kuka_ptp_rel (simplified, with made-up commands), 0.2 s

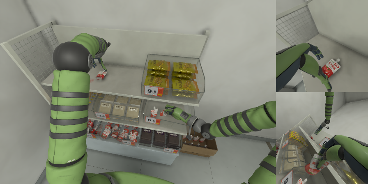R joints 23 37 13 138 -65 -59 -25, 539 -84 1002, 56 50 -66, 23 67 71, 7, tips 14 23 146, 23 44 144, 6 45 144. L joints -21 41 -42 77 -33 43 84, 766 435 1120, 17 -4 -99, -31 -95 -1, 92, tips 14 12 143, 23 -94 144, 6 -94 144. Torso joints 532. Camera 54 14 1648, 69 13 -71, 18 -98 0

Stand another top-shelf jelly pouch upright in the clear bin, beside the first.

R: PTP_REL {A1 2.67, A2 1.42, A3 -2.16, A4 -0.11, A5 -0.51, A6 -2.44, A7 -3.16}
R: GRIP(0.0)
L: PTP_REL {A1 3.71, A2 6.24, A3 0.52, A4 -9.49, A5 3.31, A6 9.20, A7 0.99}
